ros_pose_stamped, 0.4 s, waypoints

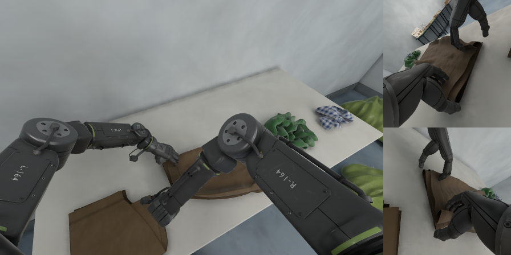R 378 49 831, 4 -2 -100, 93 -38 5, 55, tips 13 6 105, 18 73 105, 3 73 105, -11 74 102, -23 75 92. L 513 108 830, -1 -5 -100, 13 99 -5, 58, tips 13 -4 105, 18 -74 105, 3 -75 105, -10 -75 103, -24 -76 91. Base. Head 0 49. Camera 133 1 1504, 66 0 -75, 0 -100 0
right_pose: {position: {x: 0.3777, y: 0.0492, z: 0.8313}, orientation: {x: 0.829, y: 0.559, z: 0.013, w: 0.020}}
right_gripper: {position: 0.0552}
right_thumb: {thumb_x: 0.0127, thumb_y: 0.0055, thumb_z: 0.1049}
right_index: {index_x: 0.0179, index_y: 0.0731, index_z: 0.1053}
right_middle: {middle_x: 0.0030, middle_y: 0.0734, middle_z: 0.1053}
right_ring: {ring_x: -0.0108, ring_y: 0.0736, ring_z: 0.1021}
right_little: {little_x: -0.0231, little_y: 0.0754, little_z: 0.0916}
left_pose: {position: {x: 0.5135, y: 0.1078, z: 0.8304}, orientation: {x: -0.063, y: -0.998, z: 0.027, w: 0.002}}
left_gripper: {position: 0.0576}
left_thumb: {thumb_x: 0.0127, thumb_y: -0.0043, thumb_z: 0.1045}
left_index: {index_x: 0.0180, index_y: -0.0741, index_z: 0.1055}
left_middle: {middle_x: 0.0031, middle_y: -0.0748, middle_z: 0.1053}
left_ring: {ring_x: -0.0104, ring_y: -0.0745, ring_z: 0.1025}
left_little: {little_x: -0.0236, little_y: -0.0762, little_z: 0.0913}
base: {forward: 0.0000, left: 0.0000, turn_left: 0.000}
head: {pan: 0.000, tilt: 0.850}

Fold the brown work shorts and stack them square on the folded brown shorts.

right_pose: {position: {x: 0.3775, y: 0.0490, z: 0.8206}, orientation: {x: 0.829, y: 0.558, z: 0.013, w: 0.020}}
right_thumb: {thumb_x: 0.0128, thumb_y: 0.0059, thumb_z: 0.1048}
right_index: {index_x: 0.0179, index_y: 0.0733, index_z: 0.1053}
right_middle: {middle_x: 0.0030, middle_y: 0.0730, middle_z: 0.1053}
right_ring: {ring_x: -0.0107, ring_y: 0.0738, ring_z: 0.1021}
right_little: {little_x: -0.0229, little_y: 0.0750, little_z: 0.0918}
left_pose: {position: {x: 0.5136, y: 0.1074, z: 0.8199}, orientation: {x: -0.063, y: -0.998, z: 0.027, w: 0.002}}
left_thumb: {thumb_x: 0.0128, thumb_y: -0.0049, thumb_z: 0.1045}
left_index: {index_x: 0.0180, index_y: -0.0735, index_z: 0.1055}
left_middle: {middle_x: 0.0031, middle_y: -0.0750, middle_z: 0.1053}
left_ring: {ring_x: -0.0104, ring_y: -0.0743, ring_z: 0.1025}
left_little: {little_x: -0.0235, little_y: -0.0763, little_z: 0.0916}
base: {forward: 0.0000, left: -0.0003, turn_left: 0.000}
